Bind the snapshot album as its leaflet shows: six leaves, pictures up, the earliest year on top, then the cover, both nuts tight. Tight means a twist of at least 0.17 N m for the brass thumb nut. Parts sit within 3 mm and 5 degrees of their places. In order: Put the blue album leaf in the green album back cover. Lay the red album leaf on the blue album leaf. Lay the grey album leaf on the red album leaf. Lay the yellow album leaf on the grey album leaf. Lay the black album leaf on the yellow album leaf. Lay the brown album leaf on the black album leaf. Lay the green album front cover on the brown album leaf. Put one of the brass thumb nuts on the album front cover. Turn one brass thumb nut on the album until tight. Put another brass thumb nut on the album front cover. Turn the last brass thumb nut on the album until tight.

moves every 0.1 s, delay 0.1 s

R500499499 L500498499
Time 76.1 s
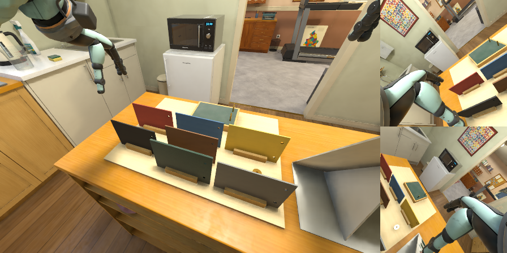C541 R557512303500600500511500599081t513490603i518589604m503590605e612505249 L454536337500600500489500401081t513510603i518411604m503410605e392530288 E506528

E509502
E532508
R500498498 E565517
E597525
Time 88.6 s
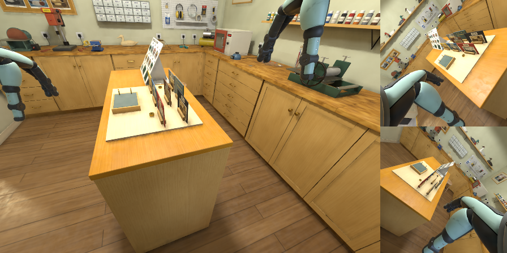C536 R535514315500600500483500599081t513490603i518589604m503590605e602507279 L426537320500600500517500401081t513510603i518411604m503410605e380531256 E490523

B505561445
B506564443
B506566441
B506568439
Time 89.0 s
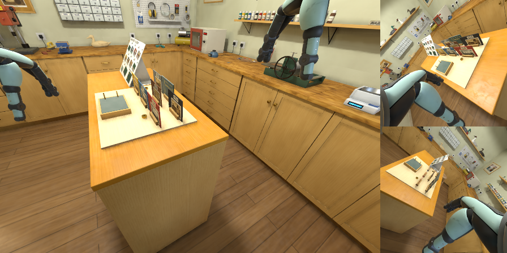C536 R535514315500600500483500599081t513490603i518589604m503590605e600507276 L426537321500600500517500401081t513510603i518411604m503410605e378531259 E490523

B507569438
B507571437
B507572436
B507572435
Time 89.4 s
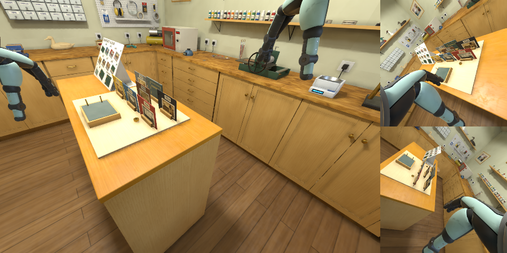C536 R535514316500600500483500599081t513490603i518589604m503590605e602507279 L426537321500600500517500401081t513510603i518411604m503410605e380531257 E490523

B507573435
B507573436
B507572436
B507571436
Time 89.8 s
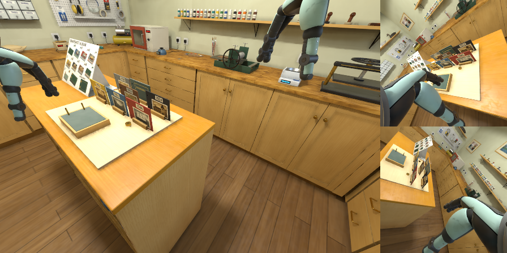C536 R535514315500600500483500599081t513490603i518589604m503590605e603507279 L426538321500600500517500401081t513510603i518411604m503410605e381531257 E490523

B507570437
B506569438
B506567440
B506565442
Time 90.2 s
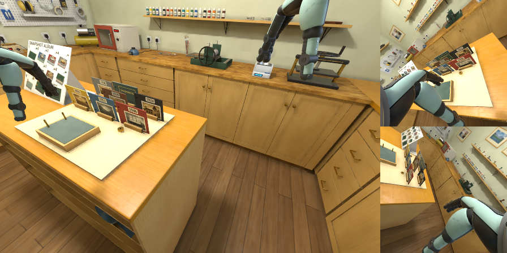C536 R535514316500600500483500599081t513490603i518589604m503590605e603507279 L426538321500600500517500401081t513510603i518411604m503410605e381531257 E490523

B506563444
B505560447
B505557450
B505553452
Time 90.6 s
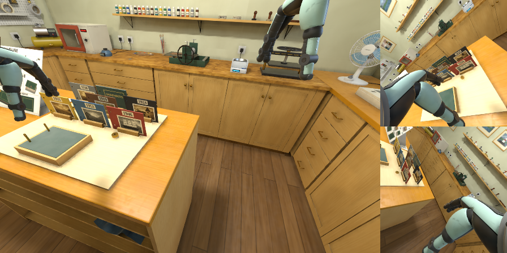C536 R535514315500600500483500599081t513490603i518589604m503590605e601507277 L426538321500600500517500401081t513510603i518411604m503410605e379531259 E490523

B504549455
B503546459
B503542463
B503538466
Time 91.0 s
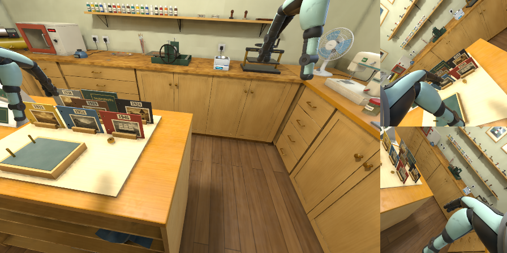C536 R535514315500600500483500599081t513490603i518589604m503590605e603507279 L426538320500600500517500401081t513510603i518411604m503410605e381531256 E490523

B502534470
B502529474
B502524478
B501519483
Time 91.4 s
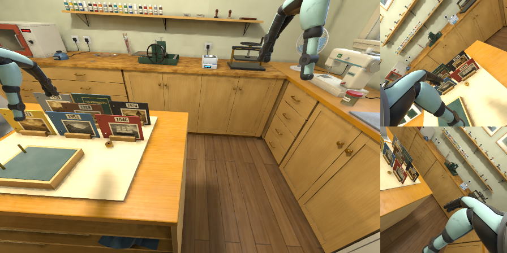C536 R535514315500600500483500599081t513490603i518589604m503590605e603507278 L426538320500600500517500401081t513510603i518411604m503410605e381531257 E490523

B500515487
B500510492
B500504496
B502504501
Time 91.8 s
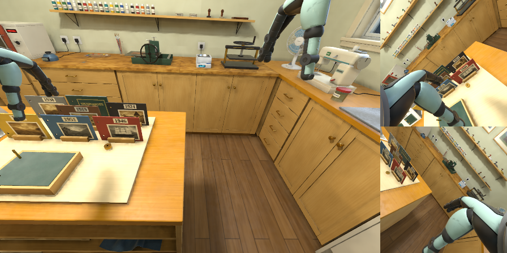C536 R535514315500600500483500599081t513490603i518589604m503590605e603507279 L426538320500600500517500401081t513510603i518411604m503410605e381531256 E490523

B505513505
B508524510
B511535515
B514544519
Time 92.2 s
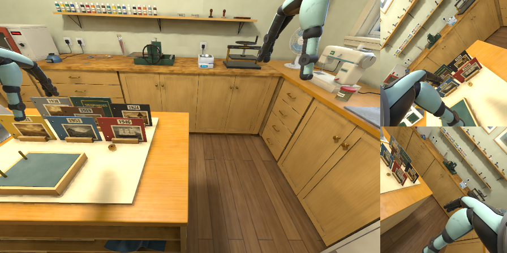C536 R535514316499600500483500599081t513490603i518589604m503590605e600507279 L426537321499600500517500401081t513510603i518411604m503410605e378531256 E490523

B516551521
B517556523
B518560525
B519560525
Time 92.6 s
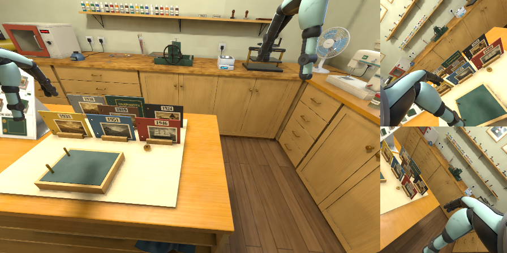C536 R535514315500600500483500599081t513490603i518589604m503590605e603507279 L426538320500600500517500401081t513510603i518411604m503410605e381531256 E490523

B518558524
B517554522
B515548520
B512539516
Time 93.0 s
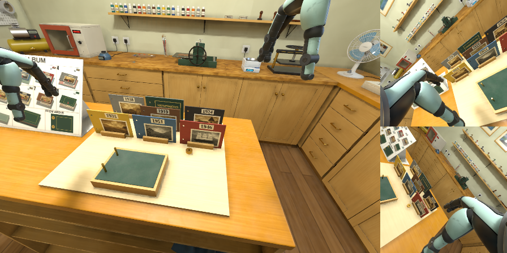C536 R535514315501600500483500599081t513490603i518589604m503590605e601507279 L426538320500600500517500401081t513510603i518411604m503410605e379531255 E490523

B509529512
B506518508
hold
hold
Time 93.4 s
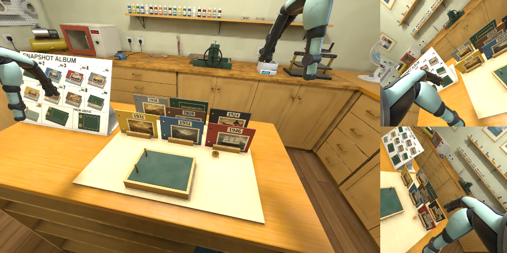C536 R536514315501600500483500599081t513490603i518589604m503590605e605507278 L427538320500600500517500401081t513510603i518411604m503410605e383531256 E490523

hold
hold
hold
hold
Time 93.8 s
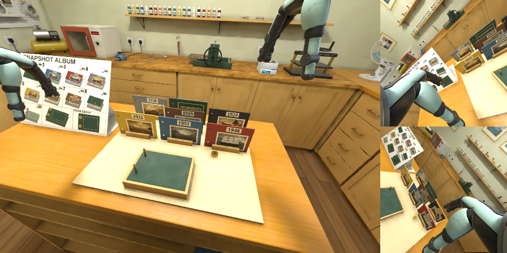C536 R535514315500600500483500599081t513490603i518589604m503590605e602507279 L426537320500600500517500401081t513510603i518411604m503410605e380531256 E490523

hold
hold
hold
R501503500 L501503500e499500498
